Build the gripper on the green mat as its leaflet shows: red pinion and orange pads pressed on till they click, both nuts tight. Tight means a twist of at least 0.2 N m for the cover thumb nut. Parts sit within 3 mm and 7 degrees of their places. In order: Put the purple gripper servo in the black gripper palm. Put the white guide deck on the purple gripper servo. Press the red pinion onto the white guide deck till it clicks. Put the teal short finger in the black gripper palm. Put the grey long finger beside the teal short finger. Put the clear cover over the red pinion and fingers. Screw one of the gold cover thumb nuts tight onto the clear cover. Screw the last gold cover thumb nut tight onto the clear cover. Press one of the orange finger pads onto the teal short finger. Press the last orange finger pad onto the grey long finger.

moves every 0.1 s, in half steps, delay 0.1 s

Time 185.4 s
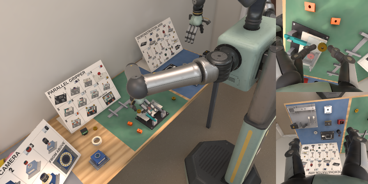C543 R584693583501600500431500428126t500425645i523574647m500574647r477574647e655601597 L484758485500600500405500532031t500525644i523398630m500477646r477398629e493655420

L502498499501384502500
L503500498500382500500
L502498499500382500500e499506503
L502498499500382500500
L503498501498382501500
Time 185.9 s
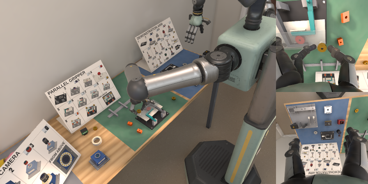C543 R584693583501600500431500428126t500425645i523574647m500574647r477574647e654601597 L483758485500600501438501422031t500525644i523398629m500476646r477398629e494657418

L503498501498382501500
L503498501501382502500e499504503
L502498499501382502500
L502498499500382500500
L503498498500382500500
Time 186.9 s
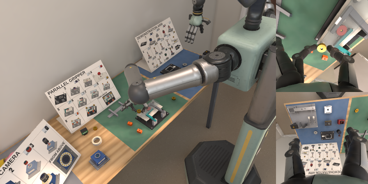C543 R584693583501600500431500428126t500425645i523574647m500574647r477574647e655601597 L483759485500600500599500485025t500522644i523398629m500479646r477398629e494661417

L502498499500546500500t500494498i500502502m500511496r500502502
L503498501500594500500t500484494i500504504m500526489r500504503
L503498501500616500500t500475488i500506505m500537479r500506505e496488509
L504498500500620500500i500506505r500506505
L504496500500616500500t500477490i500506505m500535481r500506505
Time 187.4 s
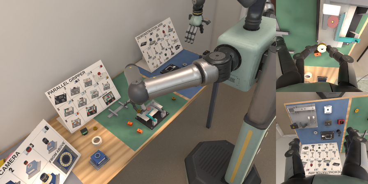C543 R584694583501600500431500428126t500425645i523574647m500574647r477574647e655601596 L483759485500600500557500418019t500519643i523403634m500483645r477403633e494659418

L503496498499616498500i500507505m500534482r500507505
L503498501499618498500t500478491m500533483r500507504
L503498501500618500500t500479491i500506504r500507504e498490508
L504496500502618499500i500506504m500532484r500507504
L503498498499616498500t500480492i500506504m500531485r500506503
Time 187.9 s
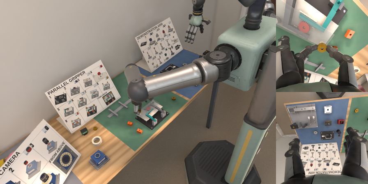C543 R584693583501600500431500428126t500425645i523574647m500574647r477574647e654600597 L483759485500600500461500408019t500519644i523411640m500483645r477412639e494658419

L503498498500618500500i500504502m500529486r500506503e496490509
L503498498500618500500t500481492r500505503
L502498499500618500500t500482493i500501500m500528487
L502498499500616500500i500503501m500527488r500504502
L502498499500618500500i500504502m500526488e498492508
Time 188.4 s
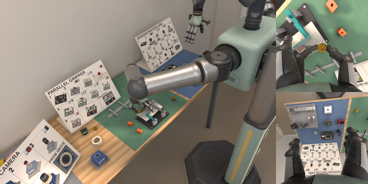C543 R584693583501600500431500428126t500425645i523574647m500574647r477574647e655601597 L483759485500600500400500506019t500520644i523417643m500483646r477420644e494656419

L502498499500618500500t500483493i500504502
L502498499500618500500i500504502m500525488r500501501
L503498501500618500500e498488508
L502498499500618500500
L502498499500618500500t500484494m500524489
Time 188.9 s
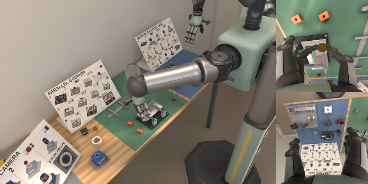C543 R584694583501600500431500428126t500425645i523574647m500574647r477574647e655601597 L483759485500600500462500592019t500520644i523422645m500483646r477422645e493653421

L502498499500618500500e498490508
L502498499500616500500
L503498501501616497500
L511498496498620497500t500487496m500518493e497484511
L520498490498620497500t500497499m500504499
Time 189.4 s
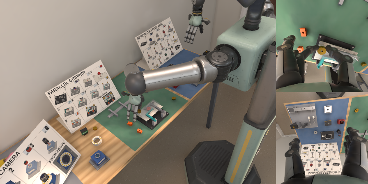C543 R583694584501600500431501428126t500425645i523574647m500574647r477574647e655601597 L481759487499600502566499575011t500518644i523422645m500489644r477422645e493650422

L523498484496612498500t500503500m500494502
L520498479497572499500m500490503
Lt500504501m500495501
L503502493t500502500
L501502502499500498500t500503500m500499499
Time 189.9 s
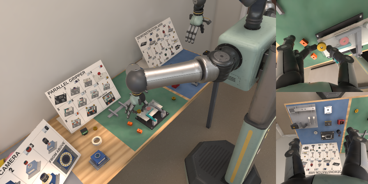C543 R584693582501600500431500428126t500425645i523574647m500574647r477574647e655600597 L484759484499600501595500530024t500521644i523422645m500480646r477422645e493648422

Lt500503500
L502498503500492500500t500503500
L501496502498450501500t500503500
L499496503498404501500t500503500
L499498503498384501500t500501500i500494497m500499500r500494497e498506508
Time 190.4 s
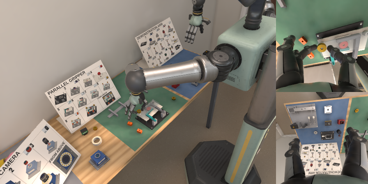C543 R584694583501600500431500428126t500425645i523574647m500574647r477574647e654601597 L483759486500600500584500554028t500524644i523422645m500479645r477422645e493649423

L500498500498384501500i500490495m500499501r500490495
L503498501498384501500t500500501i500486492m500498501r500486492
L503498501499380503500i500487492r500487492
L502498499499384503500i500489492r500488492
L502498499499382503500i500491493r500491493e498506501
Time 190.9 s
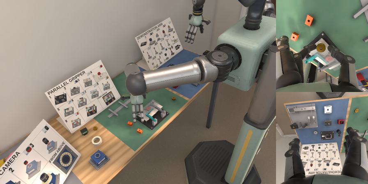C543 R584693583501600500431500428126t500425645i523574647m500574647r477574647e654601597 L483759486501600499488501599031t500525645i523407637m500477646r477407637e493652422

L503498501498384501500
L503496501498384501500i500496497r500497497
L502498499499382503500i500498498
L502498499499382503500i500498499e500508500
L502498499499384503500i500499499
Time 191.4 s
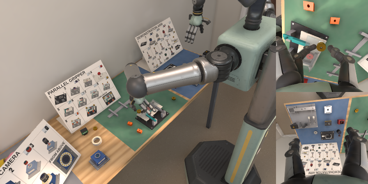C543 R584693583501600500431500428126t500425645i523574647m500574647r477574647e654601597 L483758486501600500402501521031t500525645i523400632m500477646r477402634e493655421

L503498501498384501500
L503498501498382501500
L503498498498382501500e499506503
L502498499499384503500
L503498501499382503500m500499500
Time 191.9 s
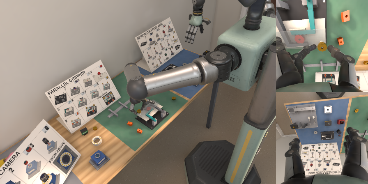C543 R584694583501600500431500428126t500425645i523574647m500574647r477574647e655601597 L483758486501600499438500421031t500525645i523398629m500477646r477402634e493657420

L503498501499382503500
L502498499499382503500e499502503
L502500499498382501500
L503498501500384500500
L504498500499384503500
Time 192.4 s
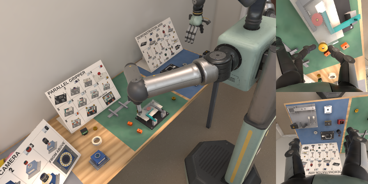C543 R584693583501600500431500428126t500425645i523574647m500574647r477574647e654601597 L483759486501600499544499410032t500525645i523398629m500476646r477402633e494660420

L502498499499382503500t500498500m500502500r500495496
L502500499499382503500t500495500m500505500e499504503
L502502499498392501500t500495500m500508500
L503502501500434500500t500495500m500505500
L503502501500486500500t500501500m500505500
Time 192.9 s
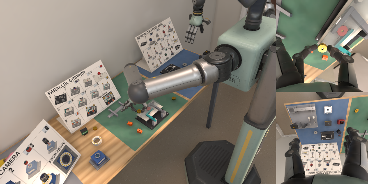C543 R584693583501600500431500428126t500425645i523574647m500574647r477574647e655601597 L483759486501600499599499485023t500522645i523398629m500481647r477399631e494661419

L501502502501544502500t500494498m500509497
L501502502502592499500t500482493i500503503m500527487r500501501
L502502499502612499500t500470485i500506505m500541474r500505504
L502500499502618499500t500467482i500506505m500543470r500507506e499492505
L501500497502618499500t500467482i500506505r500507506
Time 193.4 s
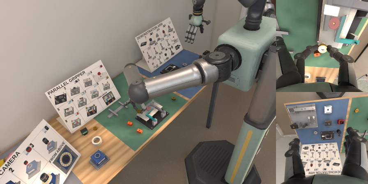C543 R584693583501600500431500428126t500425645i523574647m500574647r477574647e654601597 L483759486501600499560499420018t500521644i523402633m500485645r477403634e494661419

L499500498502616499500i500506505r500506505
L498500501503616501500t500468483i500506505m500543471r500505504e497490507
L498500501502616499500i500506504r500504503
L504500500501620497500
L511500498499618498500
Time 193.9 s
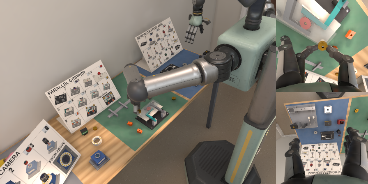C543 R583694583501600500431500428126t500425645i523574647m500574647r477574647e654601597 L481759487500600501458501409012t500517643i523413641m500488645r477410639e494658420

L517498494499620498500e496486512
L522498487496618498500t500479488m500532477r500501501
L521496480496618498500t500484493m500522486
L517498478496618498500t500488496m500517491
L511500475496616498500t500507505i500482486m500487506r500486489
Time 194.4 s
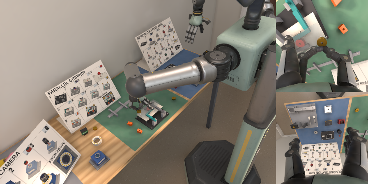C543 R584694584501600499431500428126t500425645i523574647m500574647r477574647e655601597 L482759489500600501401500486000t500509640i523415643m500498641r477411640e493656422

L505502474496614498500t500504503i500483487m500495503e499490505
L500504472497616499500t500498499i500488491m500507498r500492494e499488503
L496506470497616499500t500503502i500491492m500489504r500495496e498492501
L490506471497612499500i500494495m500487504e499494503
L483506475498570501500t500504502i500493494m500485505e498492501
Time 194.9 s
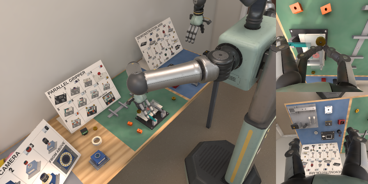C543 R585694584501600499431500428126t500425645i523574647m500574647r477574647e655601597 L486758489502600501450500586002t500513644i523402633m500494644r477399631e493653423

L478506478498526504500i500496496m500484505e498496501
Lm500483505r500498498
L496502498500500500500m500482505
L497502495m500481506
Lm500483505
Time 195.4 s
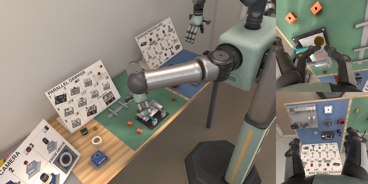C543 R584694583501600499431500428126t500425645i523574647m500574647r477574647e654601597 L486758488503600501458500591016t500515645i523398629m500481648r477399631e493653423

hold
Lm500495501
Lt500502500m500495501
Lt500506500m500493500
Lt500509500m500491499
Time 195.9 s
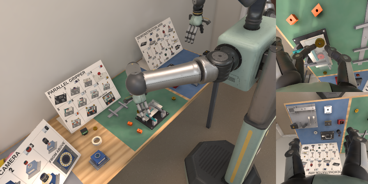C543 R584693583501600500431500428126t500425645i523574647m500574647r477574647e654601597 L486758488502600501459500591024t500517645i523398629m500476649r477399631e493652423

Lt500509500m500490499
Lm500492499
Lm500496499
Lm500499499
L497500495m500503500
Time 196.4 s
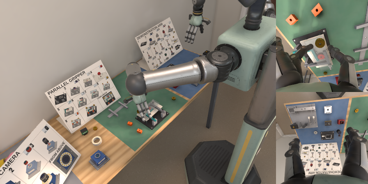C543 R584693583501600500431500428126t500425645i523574647m500574647r477574647e654601597 L486759488502600501459500591041t500526645i523398629m500467647r477399631e493653423

L493500488499500503500m500507500
L492502486498500504500m500507500
L493502488m500506500
L496502493499500503500m500505500
hold
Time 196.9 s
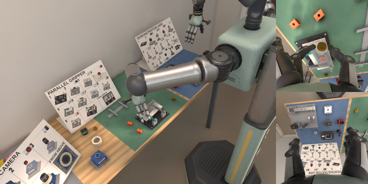C543 R584693583501600500431500428126t500425645i523574647m500574647r477574647e654601597 L484759485500600500459500591033t500526645i523398629m500476646r477399631e493653421

hold
hold
Lm500501501
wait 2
L500502500
hold
L498502501t500497500m500503500r500498498
Lt500495500m500505500
Lt500495500
Lt500495500m500505500
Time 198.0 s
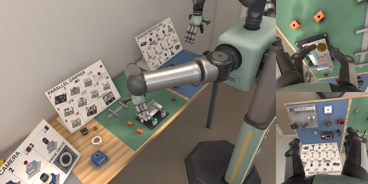C543 R584693583501600500431500428126t500425645i523574647m500574647r477574647e654601597 L483759485500600499459501591028t500523645i523398629m500478646r477400631e493653422

Lt500495500m500505500
Lt500499500
Lt500497499m500503499
Lt500485494i500503503m500522491r500500499
Lt500473487i500505504m500538479r500503502
Lt500467482i500506505m500545471r500505504
L503500501500510500500t500469482i500506505r500505504
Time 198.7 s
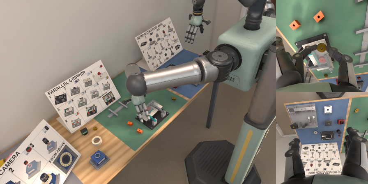C543 R584693583501600500431500428126t500425645i523574647m500574647r477574647e654601597 L483759485500600499459501591020t500519644i523400631m500481645r477403634e493653422

L504500500502540499500i500506505r500504503
L502500499502568499500i500507505
L502500499500578500500t500470483i500507504r500502501e497490507
L502500499500580500500i500507504r500502501
L502498499502580499500i500507504
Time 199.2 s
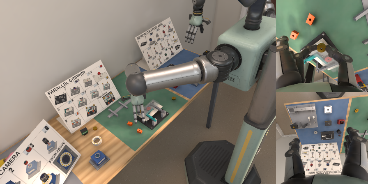C543 R584694583501600500431500428126t500425645i523574647m500574647r477574647e655601597 L483759486500600499509501600018t500517644i523411639m500481645r477410640e493651423

L506500499502570499500i500507504r500504502
L511498496499540498500i500507504r500505503
Lt500472484i500507503m500540474r500505503
L518498491499502498500r500504502
hold
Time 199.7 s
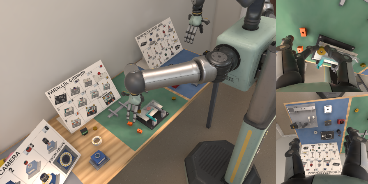C543 R583694583501600500431500428126t500425645i523574647m500574647r477574647e655601597 L481759487499600500547500588012t500515643i523420644m500486644r477415642e493651423

Lt500481491i500500501m500528486r500501500
Lt500495499i500498500m500507498r500498499
Lt500501500m500500501
Li500500499m500500499
Lt500500499
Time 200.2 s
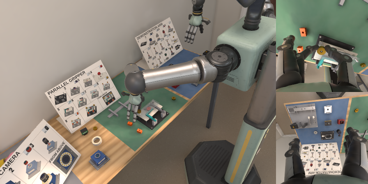C543 R584693583501600500431500428126t500425645i523574647m500574647r477574647e655601597 L481759487499600501547500588015t500517644i523421645m500484645r477416643e493650422

Lt500500499m500500499
Lt500503499m500498499
Li500499500m500497500
Lt500503500
Lt500503500
L516498492498488497500m500501500
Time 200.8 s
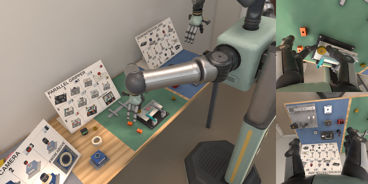C543 R584694583501600500431500428126t500425645i523574647m500574647r477574647e655601597 L481759486499600501546500589022t500520643i523420644m500480645r477416642e493651422

L516496492499442498500m500501500e500500504
L515496493499402498500e500506504
L509498499500386500500e499510503
L503502501500398500500t500499500e498508504
L498502501500442500500t500498500
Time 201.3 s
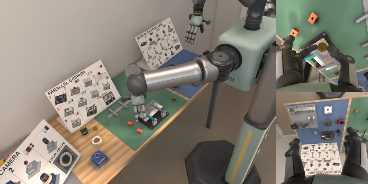C543 R584693583501600500431500428126t500425645i523574647m500574647r477574647e655601597 L484759485500600500476500597024t500522643i523421644m500480645r477416642e493652421

hold
L503498501500498500500
Lm500502500
hold
Lt500499500
Lm500503499
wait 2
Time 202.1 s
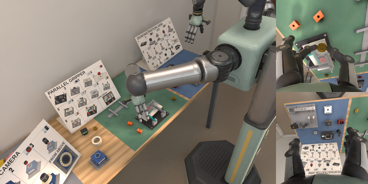C543 R584693583501600500431500428126t500425645i523574647m500574647r477574647e654601597 L483759485500600500461500592023t500521643i523421644m500480645r477416642e493652421

L505500501
Lt500497500i500478486m500507499r500483488
Lt500487496i500483490m500520493r500488492
Lt500478491i500493496m500533484r500496497
Lt500471485i500504502m500541475r500505503
L503498501i500507504r500507504
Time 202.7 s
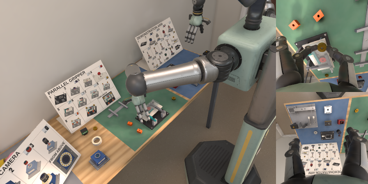C543 R584693583501600500431500428126t500425645i523574647m500574647r477574647e654601597 L484759486500600500461500592019t500519643i523407637m500483644r477407637e493652421

L503498501t500470484i500507504m500542474r500507504
Li500507504r500507504
Lt500471485i500507504r500507504
Lt500474487i500507504m500538478r500506503
Lt500480491i500507503m500531485r500507503
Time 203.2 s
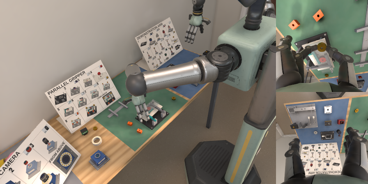C543 R584693583501600500431500428126t500425645i523574647m500574647r477574647e654601597 L484759486500600500461500592018t500518643i523417642m500482644r477416642e493652422

Lt500485495i500507503m500523491r500507503
L504498500t500488496i500506502m500520493
Lt500487495i500502501m500521492
Lt500483493m500526489r500500501
Lt500479491i500498500m500530485r500499500
Lt500476489m500534482
L504498502500502500500t500472486m500539477
